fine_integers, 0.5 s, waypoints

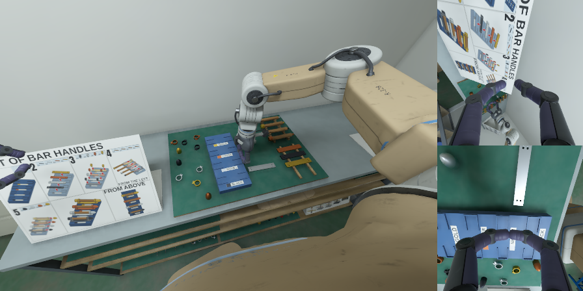R 400 -291 887, 0 0 -100, -98 20 0, 0, tips 0 -9 130, 0 5 130. L 463 272 1130, 55 -51 -67, 77 0 64, 14, tips 0 16 146, 0 -15 147. Base. Head -26 49. Camera 89 -33 1416, 59 -29 -75, -44 -90 0
39967,-29130,88692,-19849,24350,-25,0,0,-875,12979,0,472,13036,46252,27243,112987,17808,14616,1411,1378,0,1557,14580,0,-1481,14673,0,0,0,-4517,8499

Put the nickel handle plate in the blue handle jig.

36365,-37769,83815,-19104,24902,53,3090,0,-2314,12983,0,2334,13101,46222,27159,113019,17802,14619,1400,1370,0,1567,14580,0,-1457,14693,11,9,0,-4508,8496
